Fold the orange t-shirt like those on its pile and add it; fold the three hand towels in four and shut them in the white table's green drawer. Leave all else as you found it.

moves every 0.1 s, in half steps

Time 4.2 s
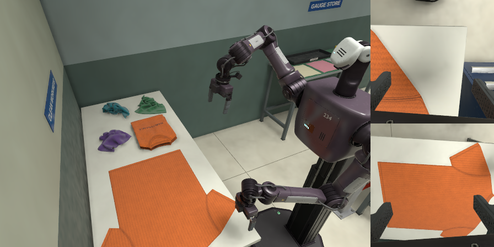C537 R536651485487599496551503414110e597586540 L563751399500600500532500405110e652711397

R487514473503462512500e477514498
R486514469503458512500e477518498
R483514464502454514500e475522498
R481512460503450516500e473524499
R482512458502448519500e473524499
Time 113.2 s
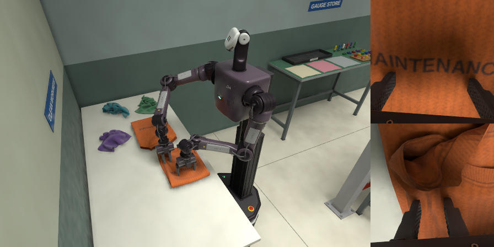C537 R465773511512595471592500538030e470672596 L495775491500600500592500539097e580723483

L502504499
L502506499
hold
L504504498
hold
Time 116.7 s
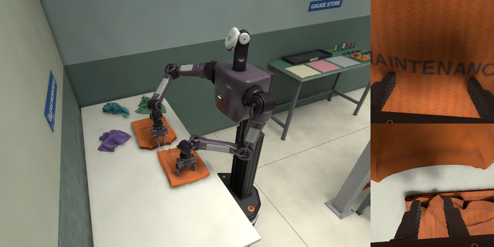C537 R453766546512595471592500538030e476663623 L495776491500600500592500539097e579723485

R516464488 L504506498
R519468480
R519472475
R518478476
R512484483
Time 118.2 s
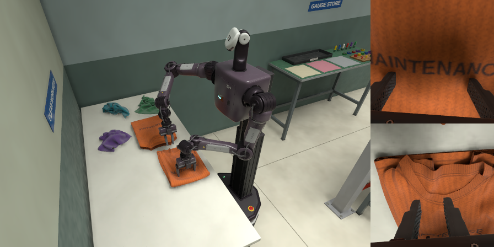C537 R470758537512595471592500538030e475661623 L495776491500600500592500539097e580723485

R554502483
R554502483
R554504483
R554504483
R552504484
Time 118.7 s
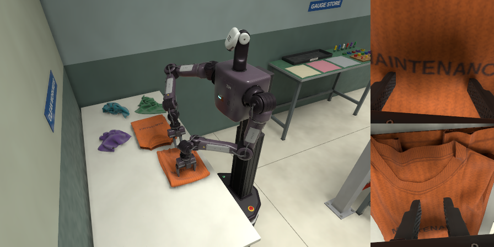C537 R484759533512595471592500538030e475663621 L495776491500600500592500539097e580723485

R552506484
R551508483
R551510483
R551516481
R547522482
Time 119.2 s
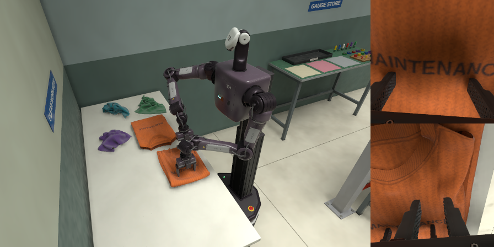C537 R498762528512595471592500538030e474668616 L495776491500600500592500539097e579723485

R543530484
R536536487e498522472
R522540501
R505542515
R493530532
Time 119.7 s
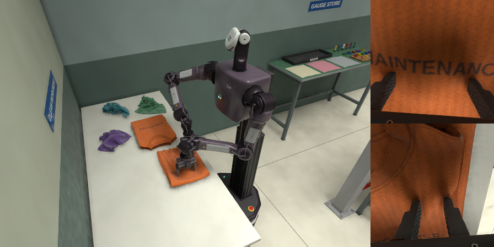C537 R504773528512595471592500538030e474674612 L495776491500600500592500539097e579723485

R486516542
R483506548
R482502551
R482500551
R483500548
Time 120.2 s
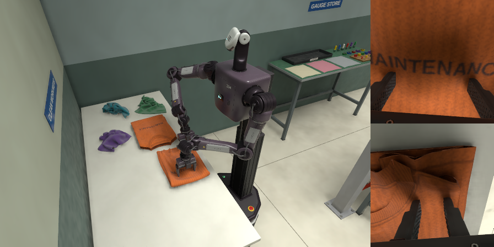C537 R498774542512595471592500538030e479670625 L495776491500600500592500539097e579723485

R481500549
R481500549e516476534
R481500549
R480498547
R479494545
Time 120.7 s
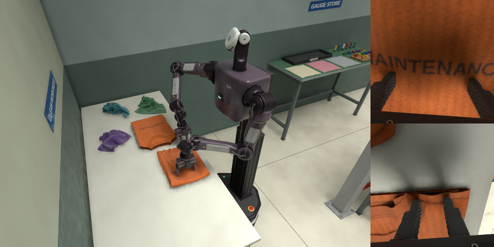C537 R493774556512595471592500538030e484665636 L495776491500600500592500539097e579723485

R477486540
R478470528
R480458518
R479454512
R476454509
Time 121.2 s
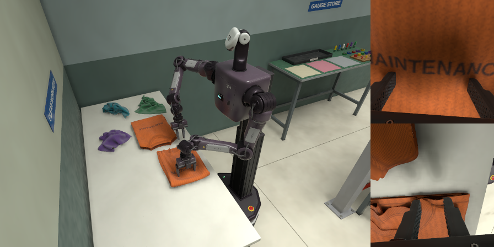C537 R486765562512595471592500538030e490659643 L495776491500600500592500539097e579723485

R473456508
R471456505
R469456504
R468460502
R474468501
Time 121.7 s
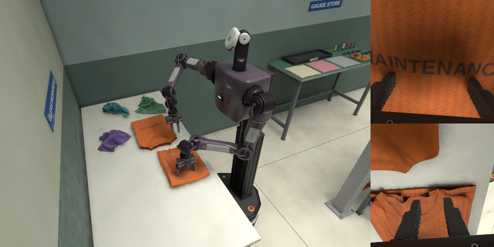C537 R477753564512595471592500538030e493655646 L495776491500600500592500539097e579723485

R482476500
R493486499
hold
hold
R502500499
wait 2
L504506494
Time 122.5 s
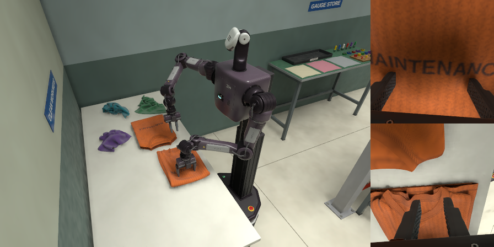C537 R475751564512595471592500538030e493654646 L495776491500600500592500539097e580723485

L502506486500504500500
L501508473500508500500
L499508461500510500500
L496508453500512500500
L493508452498514501500
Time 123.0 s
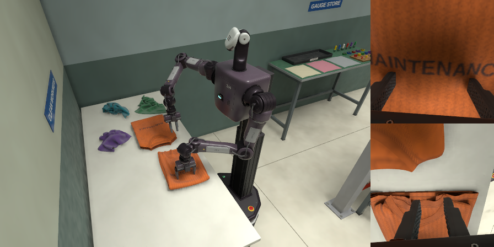C537 R476751564512595471592500538030e493654646 L494776484500600501595499532097e579723485

L490508456498514501500
L487508458498516501500
L485508463498516501500
L486510471498516501500
L488508479500518500500
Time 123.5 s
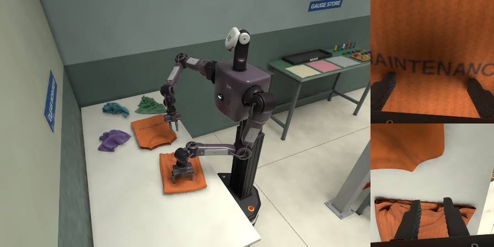C537 R476751564512595471592500538030e493654646 L490776475500600500598500518097e576723485

L487508482500518500500
L484510481498518501500
L484510481498518501500
L484508481498518501500
L483508482499518503500
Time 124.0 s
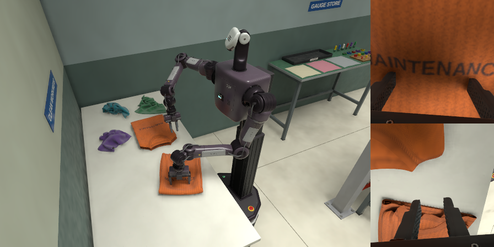C537 R476751564512595471592500538030e493654646 L486776471500600501600499503097e571721485

L483510483501518502500
L487508486500520500500
L487508486498520501500
L488508488498518501500
L491508491500518500500
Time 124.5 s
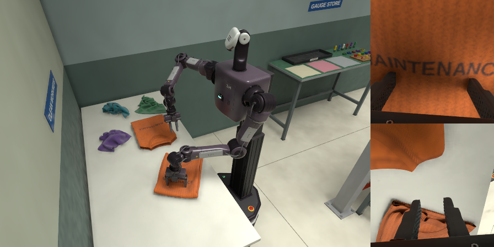C537 R476751564512595471592500538030e493654646 L481776467501600500599500484097e567720485

L493508494501518502500
L494508496499518503500
L496508500498520501500
L494510501500520500500
L495508503500518500500
